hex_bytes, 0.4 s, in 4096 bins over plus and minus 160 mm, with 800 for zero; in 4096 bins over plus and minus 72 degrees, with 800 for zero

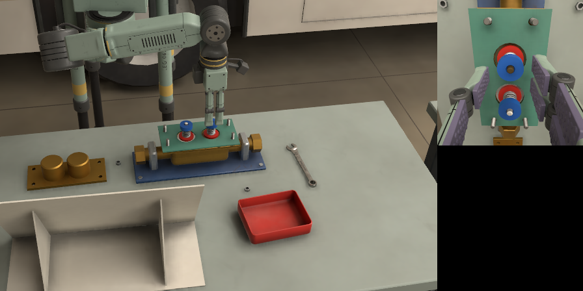R 11 968 1267, 0 100 0, 20 0 -98, 45. Base. Camera 1130, 2 65 76, 100 -3 0

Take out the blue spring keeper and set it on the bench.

8037FF8738008008009F7800800800
